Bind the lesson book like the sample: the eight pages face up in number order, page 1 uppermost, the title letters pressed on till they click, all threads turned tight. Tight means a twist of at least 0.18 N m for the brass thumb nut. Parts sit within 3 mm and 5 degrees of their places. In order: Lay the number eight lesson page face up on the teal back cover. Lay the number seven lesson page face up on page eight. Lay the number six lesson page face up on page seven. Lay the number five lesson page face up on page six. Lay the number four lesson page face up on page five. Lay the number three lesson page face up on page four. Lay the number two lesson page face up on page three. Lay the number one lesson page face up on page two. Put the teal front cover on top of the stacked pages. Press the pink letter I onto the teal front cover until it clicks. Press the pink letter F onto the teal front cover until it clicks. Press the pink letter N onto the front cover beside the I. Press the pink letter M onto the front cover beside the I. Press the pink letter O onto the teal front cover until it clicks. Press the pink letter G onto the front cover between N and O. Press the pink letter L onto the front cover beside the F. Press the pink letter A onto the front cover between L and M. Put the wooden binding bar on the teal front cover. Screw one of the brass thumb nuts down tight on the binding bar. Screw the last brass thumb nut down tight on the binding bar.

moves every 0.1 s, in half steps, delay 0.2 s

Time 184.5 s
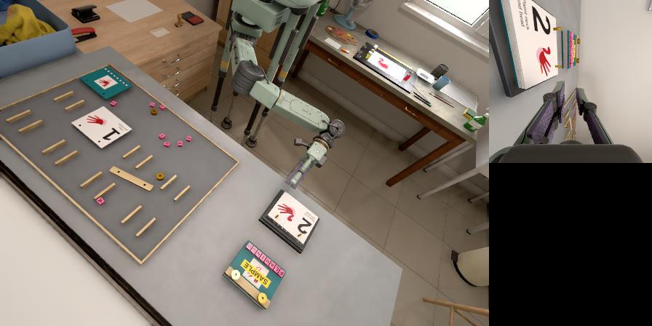C553 R583661353444536425478407471020e532626428

R390506546508502496500e387490530
R392508547506502494500e389486539
R392508549506502494500e392488547
R392510549508500496500e394492554
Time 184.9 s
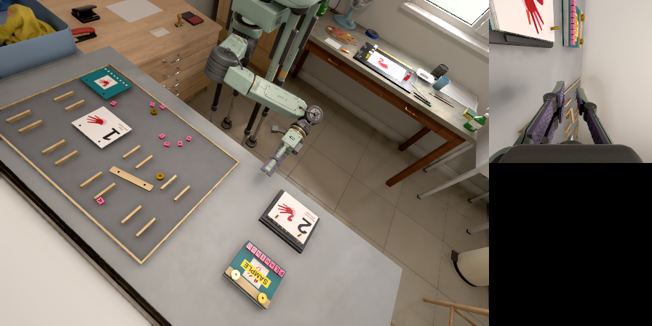C553 R558662364446542427474409466020e509623434

R395510546508500496500e400494560
R392510547508502496500e401494569
R392510549508502496500
R393508549506500496500
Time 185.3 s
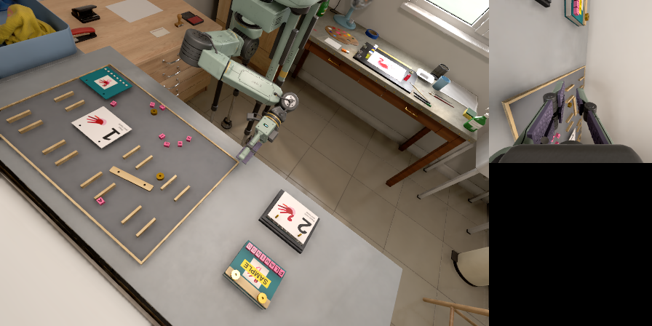C553 R539663373447547429472412463020e488621447

R396508548506500496500e412502594
R394508547506502496500e420500601
R397508546508500496500e428502608
R397510546508500496500e434508615
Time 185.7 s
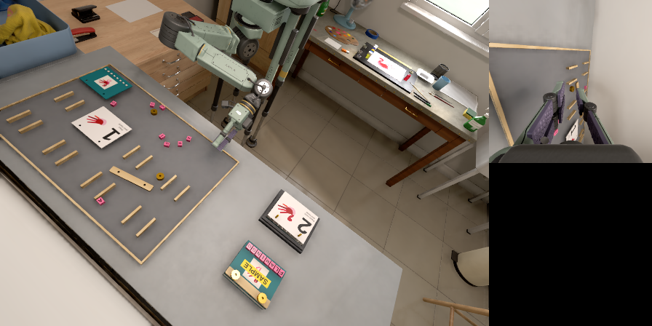C553 R517665383449551431470414459020e469622467

R394508547506500496500e442510622
R396508548506500496500e452512625
R397506546506500496500e462514625
R396508548506500494500e475516625
